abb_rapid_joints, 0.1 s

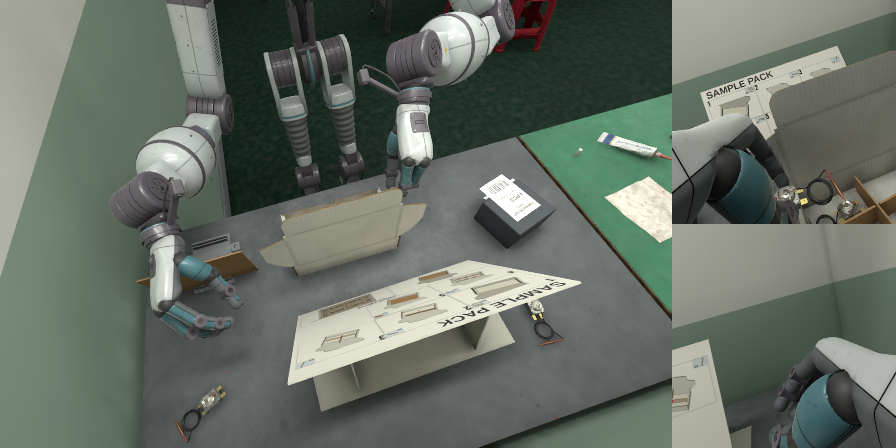R joints 12 13 15 107 39 -52 29, 696 -325 965, 49 60 -63, 85 -50 18, 16, tips 21 39 153, 30 76 154, 6 76 154. L joints 23 38 -41 130 10 -72 61, 534 58 955, 18 -28 -94, -98 0 -19, 7, tips 22 -39 153, 23 -78 154, 9 -56 79. Torso joints 566. Base. Camera 888 -137 1489, -50 8 -86, 28 96 -8
T_ROB_R: MoveAbsJ [12.0,13.2,14.6,106.9,38.6,-52.2,29.2], vmax, fine, tool0;
T_ROB_R: g_MoveTo 16.0;
T_ROB_R: Set_thumb [21.2,39.4,152.8];
T_ROB_R: Set_index [30.2,75.8,154.2];
T_ROB_R: Set_middle [5.7,75.9,154.1];
T_ROB_L: MoveAbsJ [23.2,37.9,-41.3,130.3,9.8,-71.5,61.3], vmax, fine, tool0;
T_ROB_L: g_MoveTo 7.1;
T_ROB_L: Set_thumb [21.7,-39.5,152.7];
T_ROB_L: Set_index [23.4,-78.0,154.2];
T_ROB_L: Set_middle [8.9,-55.9,79.0];
Set_torso [566.0];
Set_base [0.0,0.0,0.0];

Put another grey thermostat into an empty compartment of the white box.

T_ROB_R: MoveAbsJ [12.0,13.2,14.7,107.0,38.7,-52.2,29.2], vmax, fine, tool0;
T_ROB_R: g_MoveTo 16.4;
T_ROB_R: Set_middle [5.7,76.2,153.9];
T_ROB_L: MoveAbsJ [25.2,30.8,-48.1,129.4,-2.0,-75.8,59.0], vmax, fine, tool0;
T_ROB_L: g_MoveTo 0.0;
T_ROB_L: Set_thumb [23.1,-49.4,149.9];
T_ROB_L: Set_index [24.7,-68.3,151.4];
T_ROB_L: Set_middle [8.9,-56.0,79.1];
